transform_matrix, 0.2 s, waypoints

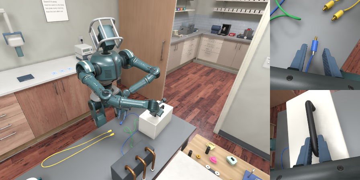R 562 33 186, -23 64 -73, 97 9 -23, 14. L 317 -99 52, 27 -52 -81, -89 -45 -1, 34. Base. Camera 1022 -708 899, -58 62 -53, 72 69 2
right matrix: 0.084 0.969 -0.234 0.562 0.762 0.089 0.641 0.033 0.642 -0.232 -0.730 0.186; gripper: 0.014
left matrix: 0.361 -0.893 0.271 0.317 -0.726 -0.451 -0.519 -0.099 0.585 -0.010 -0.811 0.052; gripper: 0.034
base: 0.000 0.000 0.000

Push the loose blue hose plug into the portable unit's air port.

right matrix: 0.099 0.967 -0.235 0.565 0.776 0.073 0.626 0.032 0.623 -0.244 -0.743 0.170; gripper: 0.000
left matrix: 0.372 -0.889 0.268 0.321 -0.724 -0.458 -0.515 -0.104 0.581 -0.002 -0.814 0.043
